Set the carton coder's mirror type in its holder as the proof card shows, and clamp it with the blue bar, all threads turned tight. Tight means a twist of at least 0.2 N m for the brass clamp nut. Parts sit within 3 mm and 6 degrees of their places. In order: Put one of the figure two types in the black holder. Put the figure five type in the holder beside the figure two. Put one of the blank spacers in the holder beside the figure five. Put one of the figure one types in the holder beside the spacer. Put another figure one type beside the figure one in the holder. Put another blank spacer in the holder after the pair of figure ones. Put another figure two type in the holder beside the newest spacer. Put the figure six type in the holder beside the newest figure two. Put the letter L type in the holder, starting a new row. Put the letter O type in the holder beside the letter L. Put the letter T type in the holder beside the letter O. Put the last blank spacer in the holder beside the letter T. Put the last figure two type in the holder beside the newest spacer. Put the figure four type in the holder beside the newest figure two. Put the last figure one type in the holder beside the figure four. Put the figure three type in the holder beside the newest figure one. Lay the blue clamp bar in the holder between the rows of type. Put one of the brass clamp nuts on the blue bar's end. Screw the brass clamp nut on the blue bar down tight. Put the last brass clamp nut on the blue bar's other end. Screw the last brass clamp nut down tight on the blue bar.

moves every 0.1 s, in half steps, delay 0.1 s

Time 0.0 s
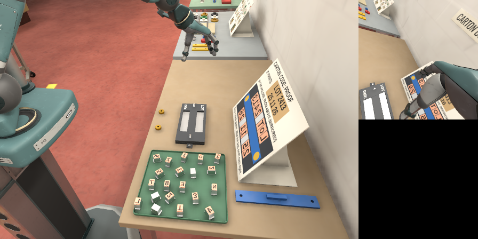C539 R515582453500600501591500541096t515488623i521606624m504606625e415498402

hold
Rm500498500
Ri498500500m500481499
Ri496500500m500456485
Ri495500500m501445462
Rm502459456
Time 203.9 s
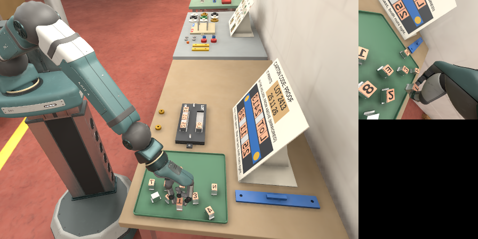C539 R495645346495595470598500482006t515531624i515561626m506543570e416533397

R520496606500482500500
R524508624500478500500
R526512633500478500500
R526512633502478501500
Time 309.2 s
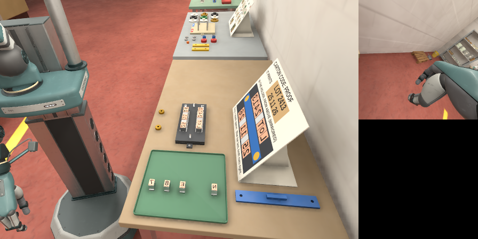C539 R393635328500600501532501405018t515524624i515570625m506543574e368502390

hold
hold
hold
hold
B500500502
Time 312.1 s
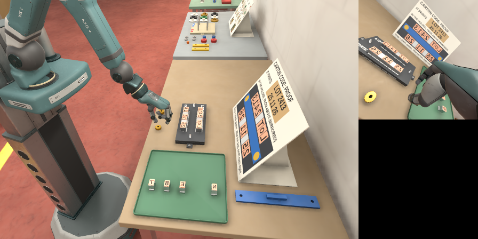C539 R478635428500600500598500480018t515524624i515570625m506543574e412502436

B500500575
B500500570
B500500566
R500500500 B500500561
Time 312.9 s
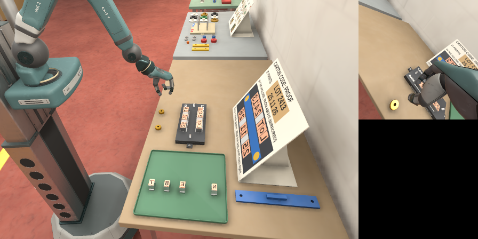C539 R478635476500600500599500517018t515524624i515570625m506543574e413502460

B500500528
B500500521
B500500514
R501500498
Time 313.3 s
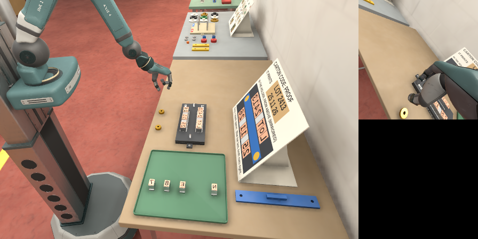C539 R476635486500600500597500524018t515524624i515570625m506543574e412502466

B506500501
B518500499
B532500499
B545500500
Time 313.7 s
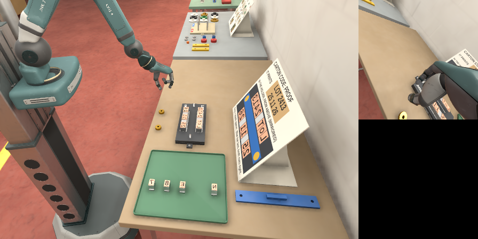C539 R480634487500600500597500525018t515524624i515570625m506543574e415502467

B555500500
B561500500
B564500500
B564500500
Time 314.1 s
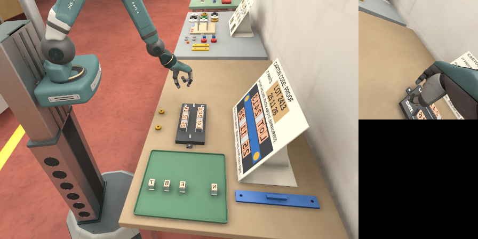C539 R503635489500600500597500525018t515524624i515570625m506543574e436502469

B560500500
B552500500
B542500500
B529500500
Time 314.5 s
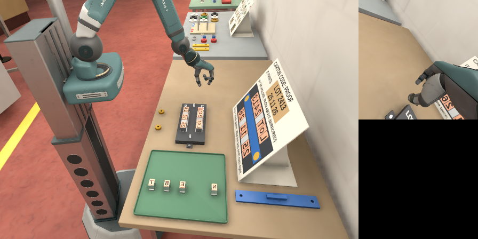C539 R527635492499600500597501525018t515524624i515570625m506543574e461502472

B515500500
hold
R494498498501500498500
hold
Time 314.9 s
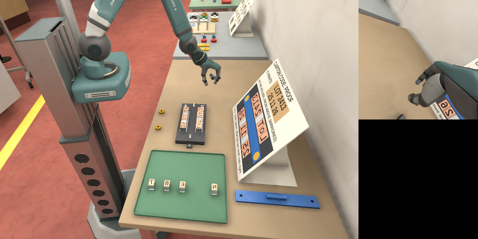C539 R533635493500600500597500525018t515524624i515570625m506543574e469502472

hold
R502500501
hold
hold
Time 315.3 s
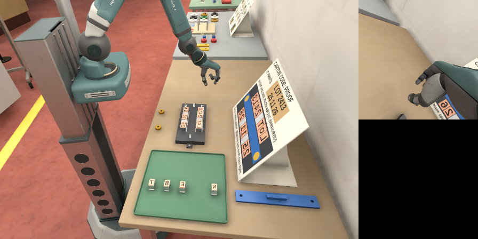C539 R532635493500600500597500525018t515524624i515570625m506543574e469503472

hold
hold
R500494500e500494500
R500480500e500480500
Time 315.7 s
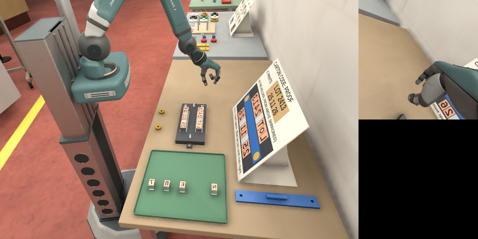C539 R532635493500600500597500525018t515524624i515570625m506543574e469502472

R500462500e498464499
R500450500e494452498
R500446500e492450497
R500450500e496454499
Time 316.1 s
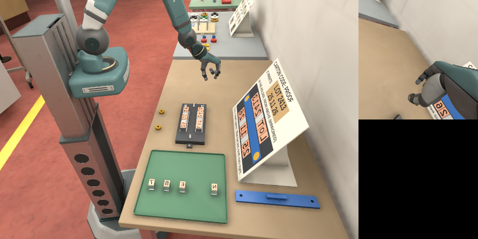C539 R533626493500600500597500525018t515524624i515570625m506543574e468496472

R500456500e500456500
R500458500e502458501
R500466500e508462503
R500480500e512474502
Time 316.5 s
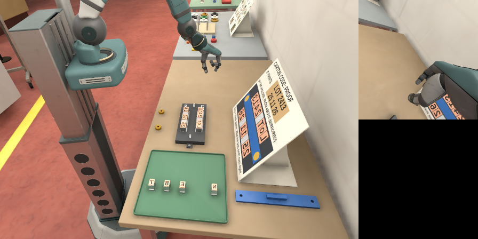C539 R533617493500600500597500525018t515524624i515570625m506543574e467486472

hold
hold
hold
hold
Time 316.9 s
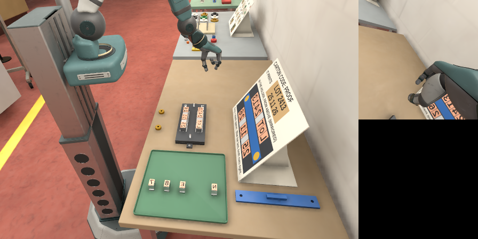C539 R533616493500600500597500525018t515524624i515570625m506543574e469483473

R501498490500504500500t500502500i500498500
R503500478503510499500t500505500i500495500
R509500453507520498500
R514500427511532497500t500501500i500498500
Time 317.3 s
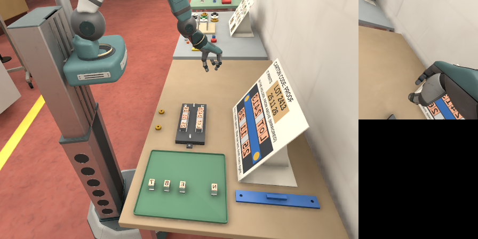C539 R533615490501600502598499520013t515527624i516567626m506543574e469483472

R520500395515544494500t500502499i500497499m500500499
R523500373518552491500t500501500m499500500
R525500361518558489500t500502500m500500498
R524500356518558489500m500500498
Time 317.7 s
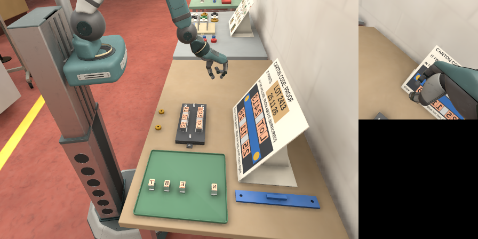C539 R538615469507599512599494488009t515529624i516564625m506543574e471484463

R525500354519556487500m500500498
R525502354519556487500m500500498
R525502354518554485500t500499500i500503501m500500502
R522502356516552484500t500502500i500500501m500500502
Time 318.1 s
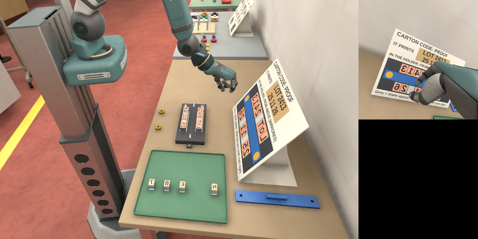C539 R543616441522595521586492449008t515530624i516563625m506543571e473486450

R522500356516550482500m500500501
R522500356516548482500i500498500m500500498
R522502358514546482500t499498500i499500500m500500501
R522502358515544480500
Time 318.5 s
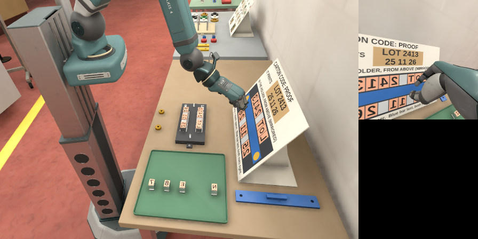C539 R549615413540589522562491422007t516532624i516564626m506543572e475491438

R521502360513542479500t500498500
R521502360514540477500
R521504360514538477500
R521508360514536477500
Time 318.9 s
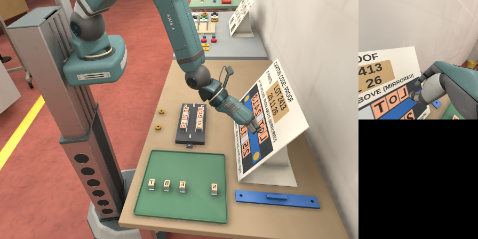C539 R555616386559579517535494407009t515530624i515564626m506543574e477499426

R526526365514534477500
R528548377511528478500
R533582408508520484500
R533608439504512489500
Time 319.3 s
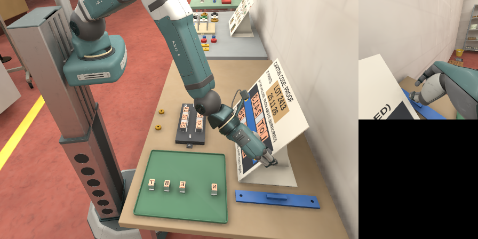C539 R562622360572568510514499401009t515530624i515564626m506543574e480512414

R530620468502504494500
R525616487
R520592498498498499500
R513562500
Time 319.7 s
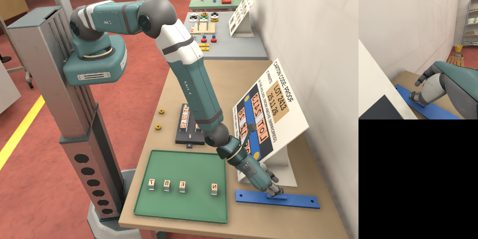C539 R568646355575566509511501401009t515530624i515564626m506543574e486537408

R507532498
R501514498
R501504498
R500502500500500500500
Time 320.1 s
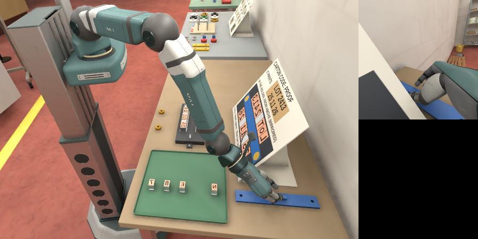C539 R569652355575566509512500401009t515530624i515564626m506543574e487546408

R500500500
hold
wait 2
R498510499
R496520499
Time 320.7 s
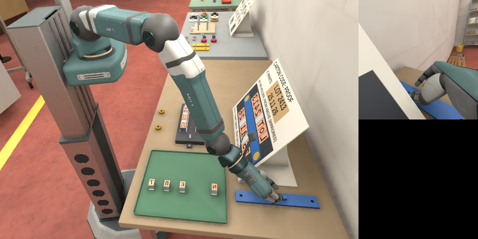C539 R570652354575566509512500401009t515530624i515564626m506543574e487546407

R496528499
R499526497
R500520500
R500512500
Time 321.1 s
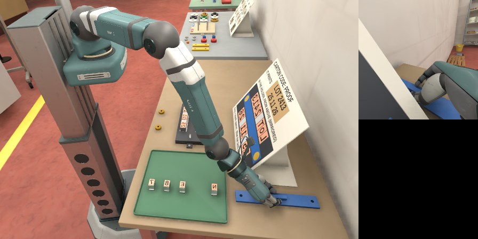C539 R569657354575566509512500401009t515530624i515564626m506543574e487551407

hold
hold
R498502499
R498498499t499505500i500494500
hold
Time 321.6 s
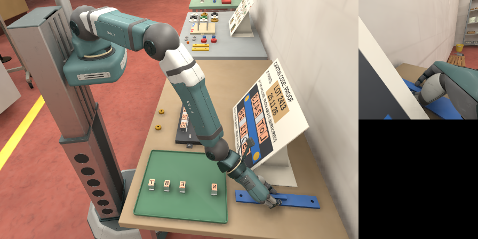C539 R569658354575566509512500401009t516530624i515564626m506543574e487552407

Ri501494500
Rt500504500i501494500
Rt500502499i501496498
Rt500507498i501491497m500500498
